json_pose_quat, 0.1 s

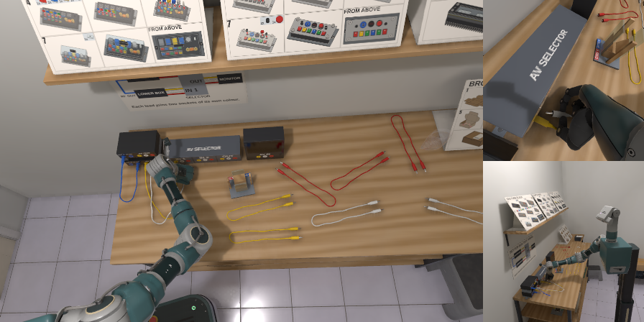R 604 -312 18, 33 32 -89, -23 -88 -41, 0, tips 16 35 106, 24 54 108, 7 45 63, -10 42 56, -22 42 51. Base. Camera -11 -530 1276, 42 -3 -91, -27 -96 -10
{"arm": {"position": [0.604, -0.312, 0.018], "rotation": [0.189, -0.960, 0.150, -0.144], "gripper": 0.000, "thumb": [0.016, 0.035, 0.106], "index": [0.024, 0.054, 0.108], "middle": [0.007, 0.045, 0.063], "ring": [-0.010, 0.042, 0.056], "little": [-0.022, 0.042, 0.051]}, "base": [0.000, 0.000, 0.000]}

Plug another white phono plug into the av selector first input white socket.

{"arm": {"rotation": [0.188, -0.960, 0.150, -0.143], "thumb": [0.018, 0.047, 0.100], "index": [0.020, 0.044, 0.102], "ring": [-0.011, 0.043, 0.056]}}
